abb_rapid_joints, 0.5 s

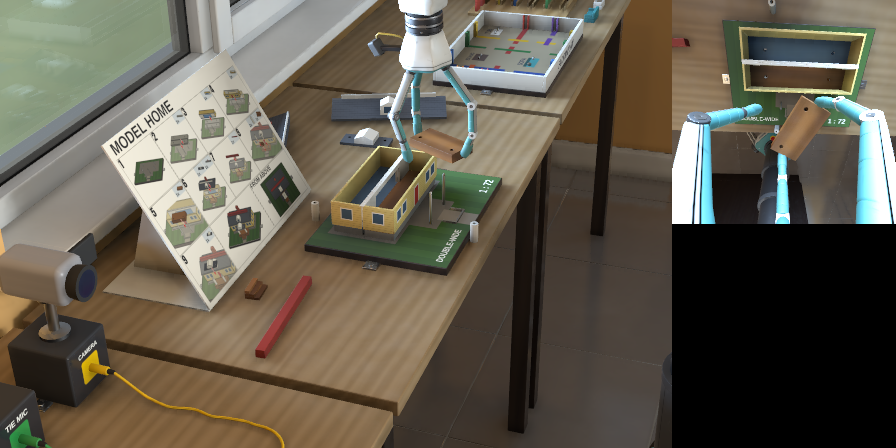R joints 30 85 -50 117 -102 76 15, 328 -375 957, -3 1 -100, -96 -29 3, 98, tips 0 -45 199, 54 28 200, -54 28 200. Torso joints 499. Base. Camera 1108 1122 1750, -33 -81 -48, -92 40 -4
MoveAbsJ [30.3,85.3,-50.0,117.5,-102.0,76.0,15.5], vmax, fine, tool0;
g_MoveTo 98.0;
Set_thumb [0.0,-44.7,199.2];
Set_index [53.9,27.8,199.7];
Set_middle [-54.3,27.6,200.1];
Set_torso [498.6];
Set_base [0.0,0.0,0.0];

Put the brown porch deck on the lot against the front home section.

MoveAbsJ [27.9,87.3,-51.4,118.3,-102.2,71.9,-30.4], vmax, fine, tool0;
g_MoveTo 83.1;
Set_thumb [0.0,-44.9,199.2];
Set_index [41.0,25.7,199.7];
Set_middle [-41.4,25.8,200.0];
